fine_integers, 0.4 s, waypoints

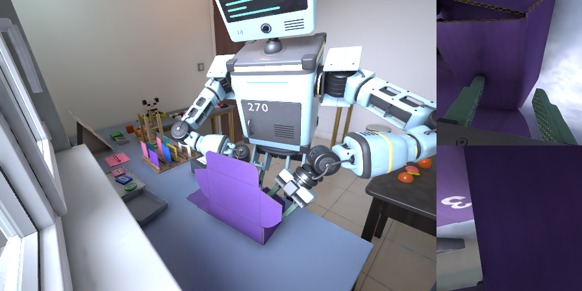R 440 -78 48, 83 -11 -55, 14 99 2, 2. L 455 143 103, 34 -52 -78, 37 84 -40, 58. Base. Camera 944 280 552, -76 -51 -41, -53 85 -7
44021,-7751,4800,1685,21413,-600,222,45522,14315,10343,3818,25802,-6859,5796,0,0,0

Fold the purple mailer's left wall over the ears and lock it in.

43978,-7880,3364,1650,21126,-773,29,45540,12818,7646,3293,25828,-4809,5496,-8,-15,-5
